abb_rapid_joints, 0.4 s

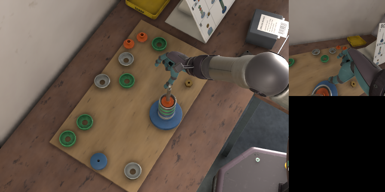R joints -3 49 -30 111 -26 -25 89, 579 -184 162, 42 26 -87, 52 -85 -1, 51, tips 15 2 125, 15 92 126, 6 44 74, -10 40 66, -21 40 59. Torso joints 785. Camera 515 514 1500, 7 -41 -91, -98 -20 1
MoveAbsJ [-2.8,48.8,-30.4,111.3,-26.4,-24.8,89.0], vmax, fine, tool0;
g_MoveTo 50.8;
Set_thumb [15.2,1.8,124.5];
Set_index [14.9,91.7,125.7];
Set_middle [6.2,43.5,74.2];
Set_ring [-9.9,40.2,65.9];
Set_little [-21.3,39.7,59.1];
Set_torso [785.2];

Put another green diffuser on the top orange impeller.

MoveAbsJ [7.5,62.1,-20.5,87.7,-37.0,-19.1,93.4], vmax, fine, tool0;
g_MoveTo 50.9;
Set_thumb [15.3,1.9,124.6];
Set_index [14.7,92.2,125.5];
Set_middle [6.0,44.0,73.7];
Set_ring [-9.9,40.8,65.3];
Set_little [-21.3,38.7,60.1];
